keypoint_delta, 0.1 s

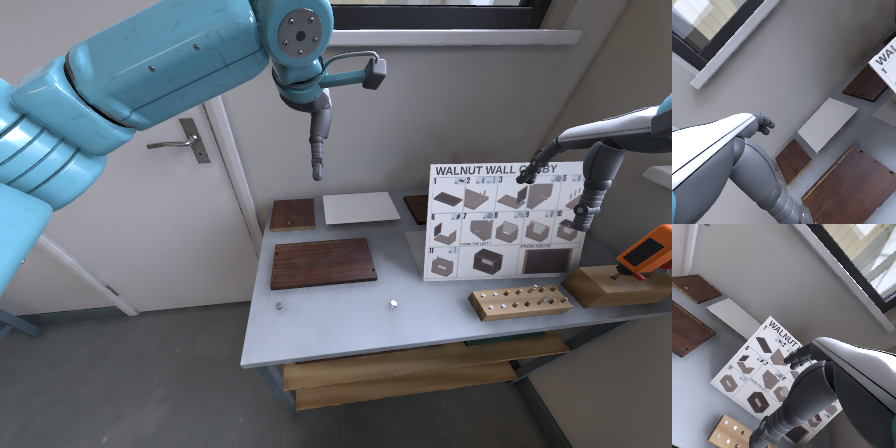R 327 197 281, 0 100 0, 0 0 100, 96, tips 15 -12 123, 21 106 124, 4 106 125. L -28 184 385, 0 100 0, 0 0 -100, 96, tips 15 36 107, 21 -129 108, 4 -128 110. Base. Head 0 42. Camera 1296, 0 67 74, 100 0 0

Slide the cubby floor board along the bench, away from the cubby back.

Lt499501499i500499499m500499499
